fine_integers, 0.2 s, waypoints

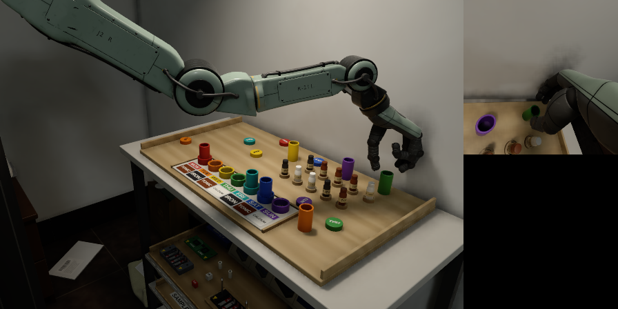R 864 138 96, -1 0 -100, 100 7 -1, 43, tips 19 25 148, 31 87 150, 8 87 150, -13 48 79. Base. Camera 485 -733 528, -1 90 -43, 100 1 0
86438,13823,9562,-21414,-22882,59,4323,1932,2506,14842,3109,8737,15021,828,8742,15001,-1331,4816,7928,0,0,0

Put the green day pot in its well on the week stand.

86456,13776,9416,-21436,-22897,27,4322,1928,2479,14843,3107,8651,15018,824,8656,14998,-1332,4815,7937,22,0,5
